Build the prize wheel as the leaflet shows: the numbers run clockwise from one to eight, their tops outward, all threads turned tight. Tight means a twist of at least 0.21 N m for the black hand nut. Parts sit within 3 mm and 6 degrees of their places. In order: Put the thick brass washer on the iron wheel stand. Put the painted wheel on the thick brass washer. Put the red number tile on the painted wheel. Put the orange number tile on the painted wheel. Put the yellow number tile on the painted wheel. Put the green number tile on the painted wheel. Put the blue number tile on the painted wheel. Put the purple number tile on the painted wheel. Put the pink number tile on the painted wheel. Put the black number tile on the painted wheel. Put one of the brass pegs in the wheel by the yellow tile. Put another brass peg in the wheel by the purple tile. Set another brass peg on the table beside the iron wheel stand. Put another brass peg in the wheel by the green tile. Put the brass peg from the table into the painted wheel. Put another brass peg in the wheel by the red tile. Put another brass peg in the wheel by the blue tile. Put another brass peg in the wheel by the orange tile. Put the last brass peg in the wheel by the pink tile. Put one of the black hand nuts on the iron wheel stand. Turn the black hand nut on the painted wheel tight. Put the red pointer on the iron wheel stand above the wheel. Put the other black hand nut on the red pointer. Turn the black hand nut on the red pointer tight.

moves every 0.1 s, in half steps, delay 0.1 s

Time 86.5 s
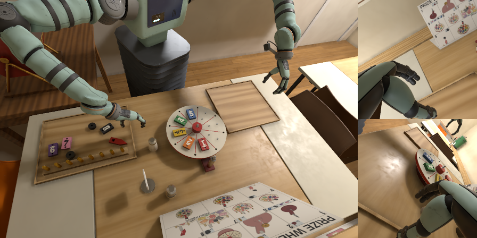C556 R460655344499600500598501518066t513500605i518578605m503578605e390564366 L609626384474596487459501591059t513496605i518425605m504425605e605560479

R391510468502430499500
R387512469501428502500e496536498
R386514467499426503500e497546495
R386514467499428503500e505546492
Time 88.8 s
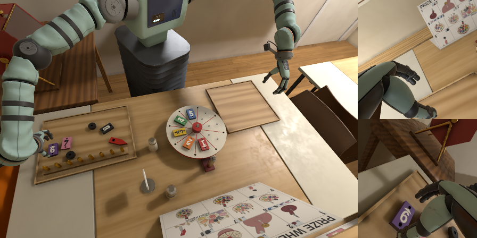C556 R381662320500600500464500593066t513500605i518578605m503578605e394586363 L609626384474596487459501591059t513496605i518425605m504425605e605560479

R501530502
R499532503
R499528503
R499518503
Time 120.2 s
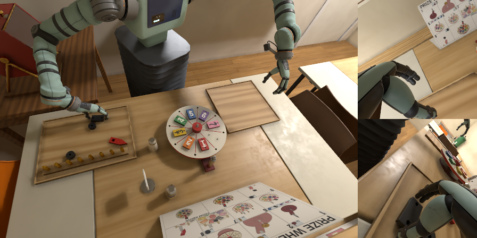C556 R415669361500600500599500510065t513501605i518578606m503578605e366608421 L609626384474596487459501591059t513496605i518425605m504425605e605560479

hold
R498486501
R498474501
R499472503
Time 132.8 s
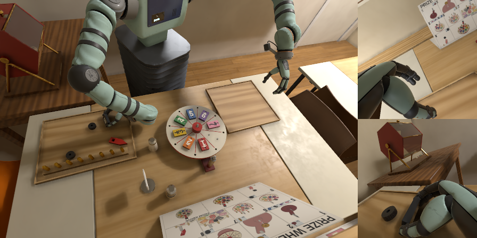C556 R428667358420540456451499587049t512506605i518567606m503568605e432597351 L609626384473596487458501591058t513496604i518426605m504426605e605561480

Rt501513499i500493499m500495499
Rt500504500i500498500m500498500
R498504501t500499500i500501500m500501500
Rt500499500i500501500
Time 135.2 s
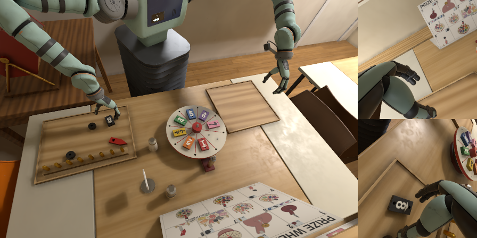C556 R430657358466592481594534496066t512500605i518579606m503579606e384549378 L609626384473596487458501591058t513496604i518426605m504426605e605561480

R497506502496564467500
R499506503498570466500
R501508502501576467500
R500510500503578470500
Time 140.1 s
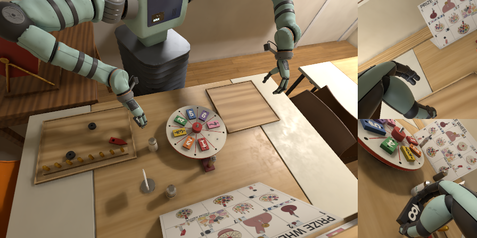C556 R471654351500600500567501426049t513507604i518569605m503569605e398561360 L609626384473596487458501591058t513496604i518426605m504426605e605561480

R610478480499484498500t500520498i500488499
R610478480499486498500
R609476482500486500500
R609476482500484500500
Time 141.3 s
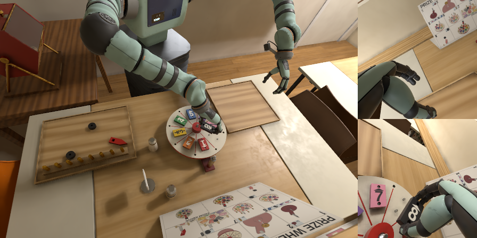C556 R542642338499600501588501453049t512507604i518568605m503569605e457559349 L609626384473596487458501591058t513496604i518426605m504426605e605561480

R534558493
R511556495499498498500
R499536498
hold
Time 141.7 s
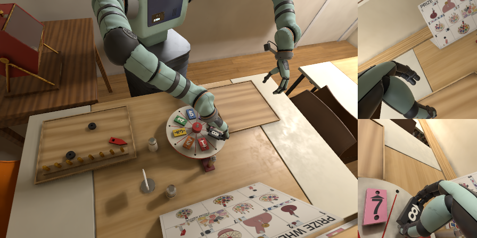C556 R549653336500600501590501456049t512507604i518568605m503569605e467568351 L609626384473596487458501591058t513496604i518426605m504426605e605561480

hold
R498502501
hold
R498504501498504501500
R498508501498506501500
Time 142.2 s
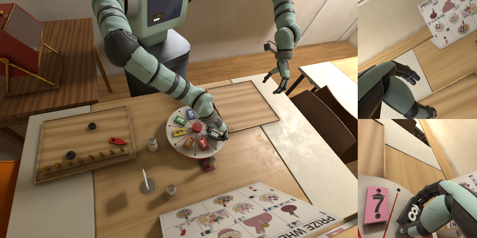C556 R549654336500600501590501455049t512507604i518568605m503569605e467569351 L609626384473596487458501591058t513496604i518426605m504426605e605561480

R498510501
R498512501
R497516502
R497518502
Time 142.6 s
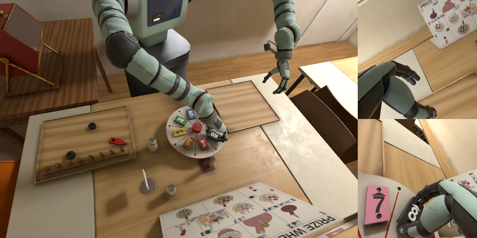C556 R549655336499600500588501453049t512507604i518568605m503569605e467571351 L609626384473596487458501591058t513496604i518426605m504426605e605561480

hold
hold
hold
Rt501516498i499491499m500494499
R498504501501500502500t500505500i500497500m500498500
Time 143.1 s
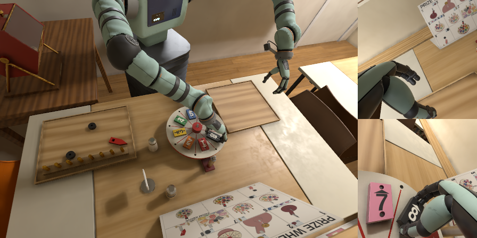C556 R549657336499600500588501453049t512507604i518568605m503569605e467572351 L609626384473596487458501591058t513496604i518426605m504426605e605561480

Rt500499500i500501500m500501500
Rt500499500i500501500m500501500
R498502501t500498500i500502500m500502500
Rt500498500i500502500m500503500
Rt500495500i500507500m500507500
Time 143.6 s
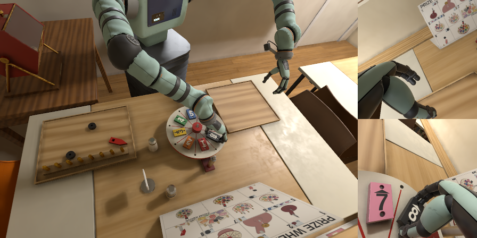C556 R549658336499600501588502453054t512504604i518570605m503570605e468572352 L609626384473596487458501591058t513496604i518426605m504426605e605561480

Rt500494500i500510500m500510500
Rt500497500i500511500m500510500
Ri500505500m501508500
R498498501i500499500
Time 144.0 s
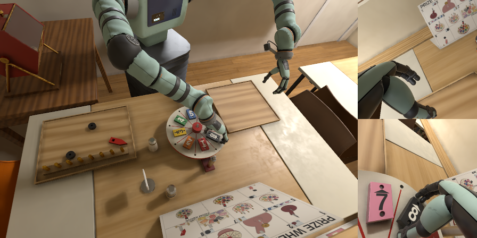C556 R549658336499600501588502453068t512500604i518581605m503580605e468572352 L609626384473596487458501591058t513496604i518426605m504426605e605561480

R498484501
R496468500
R483456499500504500500m500497500e483458496
R463454497500510500500m499496500
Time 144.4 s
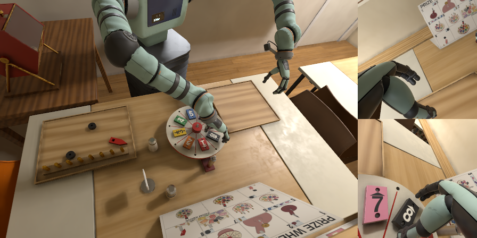C556 R548653336499600501588502453069t512500604i518579605m504583605e467569351 L609626384473596487458501591058t513496604i518426605m504426605e605561480

R431466491498520501500
R404482486500526500500
R388496482500530500500
R382504481500532500500
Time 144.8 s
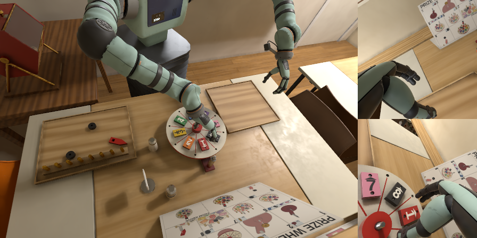C556 R532646333499600500580501439067t512500604i518579605m503579605e454562348 L609626384473596487458501591058t513496604i518426605m504426605e605561480

R381504482500532500500
R379506483501534502500e412488505
R379506483501534502500
R381506482501534502500
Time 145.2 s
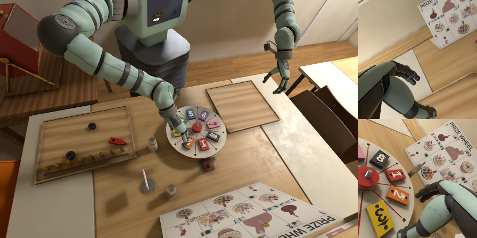C556 R506646329500600500562500422067t512500604i518579605m503579605e433560348 L609626384473596487458501591058t513496604i518426605m504426605e605561480

R381506482501532502500
R378506481500532500500
R380504480498534501500
R382506481499534503500
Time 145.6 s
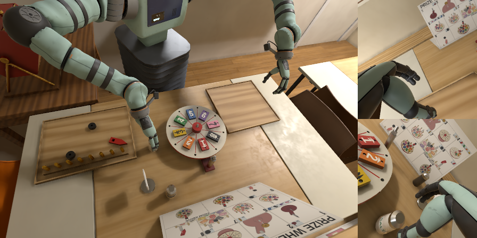C556 R480647324500600500541500409067t512500604i518579605m503579605e413559353 L609626384473596487458501591058t513496604i518426605m504426605e605561480

R389512484501530502500
R399518485500528500500
R424528491500522500500
R452536494498514501500e498504501
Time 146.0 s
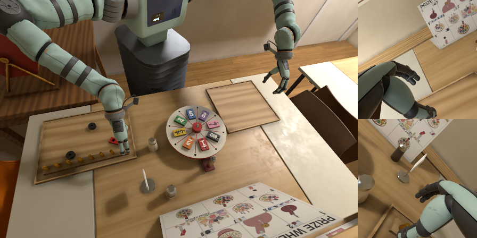C556 R458650321500600500520500402067t512500604i518579605m503579605e399558360 L609626384473596487458501591058t513496604i518426605m504426605e605561480

R476526496
hold
hold
hold
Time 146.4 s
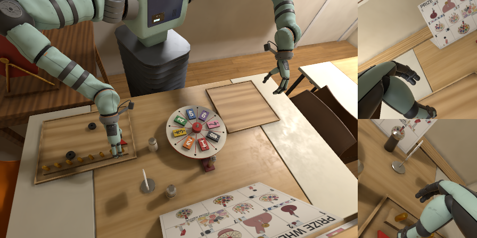C556 R453654320500600500516500401067t512500604i518579605m503579605e399559360 L609626384473596487458501591058t513496604i518426605m504426605e605561480

R499502503
L498502501500502500500
Rt501506500i500495500m500494500
R499504503t501511500i500489500m500488500
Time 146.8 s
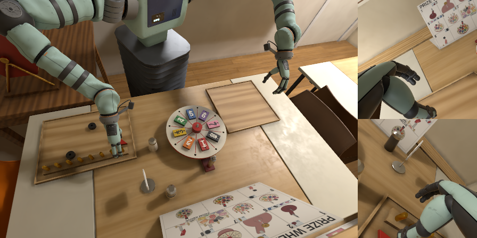C556 R453654320500600500516500401066t512500604i518579605m503579605e399559360 L609626384473596487459501591058t513496604i518426605m504426605e605561480

R499508503t500512500i500488500m500488500 L499500503
R500510500t500512500i500489500m500488500
R500508500t500511500i500489500m500489500
R498508501t500502500i500498500m500499500
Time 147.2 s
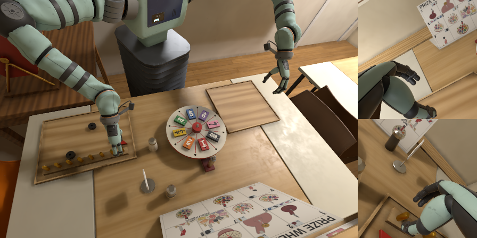C556 R453655320500600500516500401039t513513605i518565606m503565605e400559360 L609626384473596487459501591058t513496604i518426605m504426605e605561480

R498508504500502500500t501508499i500494499m500498500
R499508503t500502500i500497500m500497500
R501508502t500499500i500499500m501500500
R501510502t500506499i500495499m500497499
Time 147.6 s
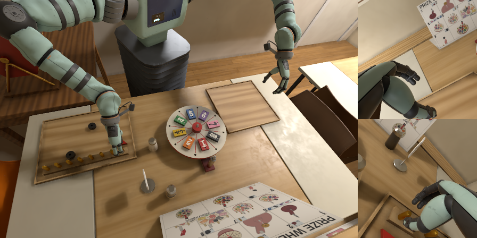C556 R453657320500600500515500401028t513519604i518559605m503560605e400560359 L609626384473596487459501591058t513496604i518426605m504426605e605561480

R499516503t500501500i500499500m500498500
R499526503t500505499i500496499m500498500
R498524501t500510498i500494499m500496500
R498512501t500499500i500502500m500500501
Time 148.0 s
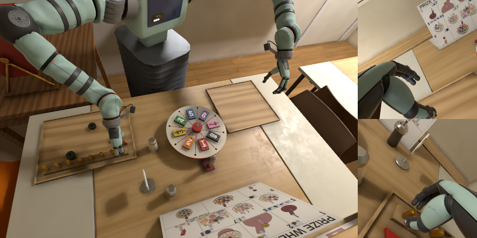C556 R453661320500600500515500401023t513522604i518556605m503559605e402562358 L609626384473596487459501591058t513496604i518426605m504426605e605561480

hold
Ri500505501
Rm500501500
Rt500503501i500496501m500494500
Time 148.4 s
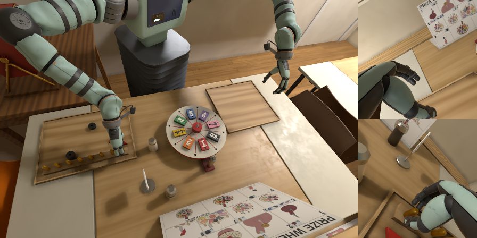C556 R453662320500600500515500401025t513521604i518559605m503558606e402563357 L609626384473596487459501591058t513496604i518426605m504426605e605561480

Ri500496500
Ri500495500m500494500
Rt500505500i500494500m500494500
Rt500505500m500494500
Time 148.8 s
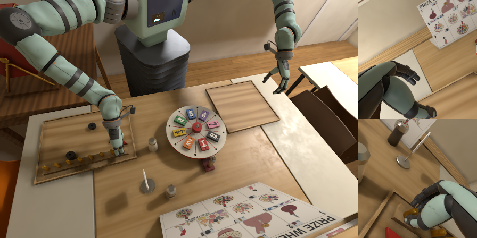C556 R453662320500600500515500401017t513524605i518554605m503552606e402563357 L609626384473596487459501591058t513496604i518426605m504426605e605561480

Rt499505500i500494500m500494500
Rt499505500i500493500m500493500
Rt500500499i500493499m500498499
Rt500503499i500497499m500497499
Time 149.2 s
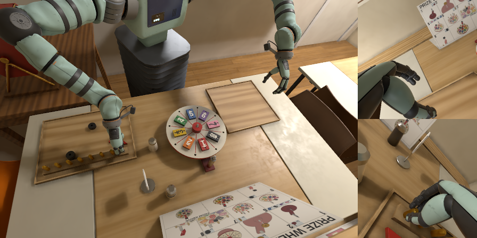C556 R453662320500600500515500401007t513528605i518548606m503547607e402563357 L609626384473596487459501591058t513496604i518426605m504426605e605561480

Rt501508497i499497498m500497498
Rt501512496i499497498
R499502503t501511497i499496498
Ri500495498m501496498
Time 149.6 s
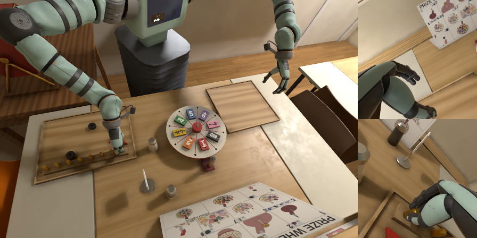C556 R453662320500600500515500401006t513529604i518548605m503546606e402563357 L609626384473596487459501591058t513496604i518426605m504426605e605561480

Ri500494498
Rt500508498
hold
hold
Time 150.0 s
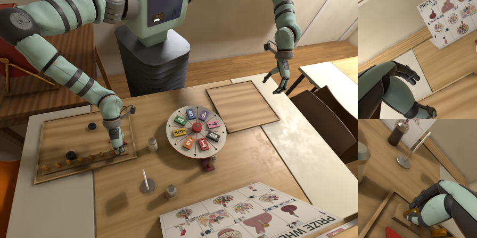C556 R453662320500600500515500401006t513529605i518547605m503546606e402563357 L609626384473596487459501591058t513496604i518426605m504426605e605561480

R498488501
R498474501
R502460503
R507448503500498500500
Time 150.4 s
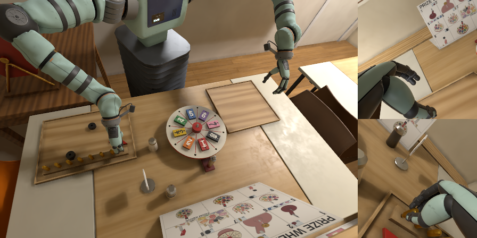C556 R453658320500600500515500401006t513529605i518547605m503546606e401561358 L609626384473596487459501591058t513496604i518426605m504426605e605561480

R518442503500496500500
R535440504500492500500
R561448507500484500500
R583460510500478500500
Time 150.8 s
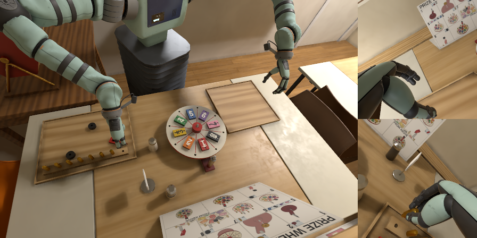C556 R459645321500600500520500402006t513529605i518547605m503546606e398557362 L609626384473596487459501591058t513496604i518426605m504426605e605561480

R604476513500474500500e561494465
R617488515500472500500
R620494515498470501500
R617498515498470501500t500510497
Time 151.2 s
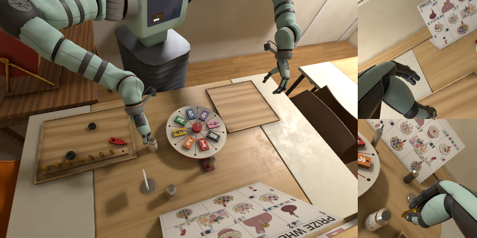C556 R482640323499600500539500408006t513529605i518547605m503546606e409556355 L609626384473596487459501591058t513496604i518426605m504426605e605561480

R609510513499472498500t500512497i499494498m500495498
R594526512499476498500t500513496i499493498
R565542510499484498500m500495497e563524485
R534550505499492498500m501494497
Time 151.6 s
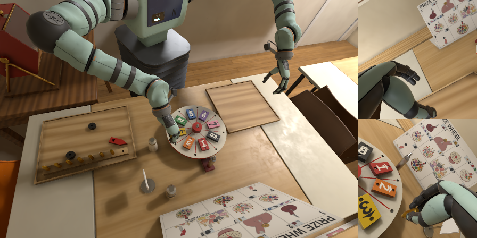C556 R505644326499600499556500417005t513530605i518547606m503547606e428559349 L609626384473596487459501591058t513496604i518426605m504426605e605561480

R511534503499496498500
R501514502
Rt500510497i499494498m500495498
Rt500508498i499495498
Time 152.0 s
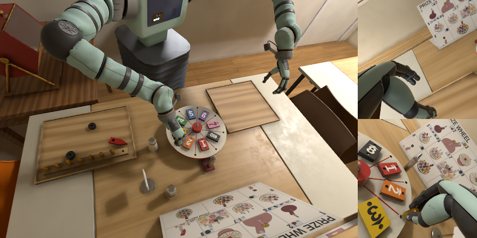C556 R508650326499600499558499419005t513530605i518547606m504547606e433563347 L609626384473596487459501591058t513496604i518426605m504426605e605561480

hold
R497504502499500498500
R497506502t500509497i500495498
R497510502499500498500
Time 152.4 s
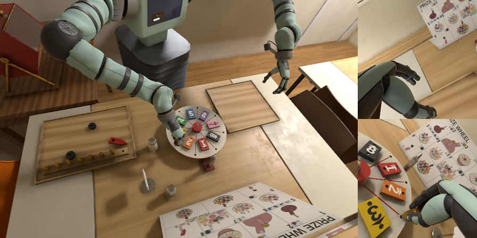C556 R508650326500600498558499419006t513529605i517547606m503546606e433564347 L609626384473596487459501591058t513496604i518426605m504426605e605561480

R499512503
R501516502
R498520501
R498514501
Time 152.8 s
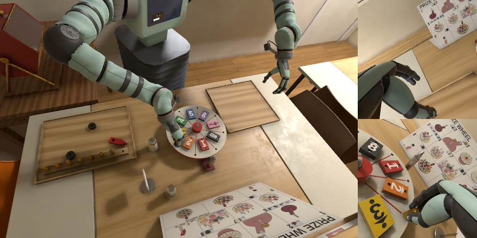C556 R508653326500600498558498419006t513529605i518547605m503546606e433566347 L609626384473596487459501591058t513496604i518426605m504426605e605561480

hold
R499502503
hold
Rt500507498i500496499m500497498
Rt500502500i500499500m500499500
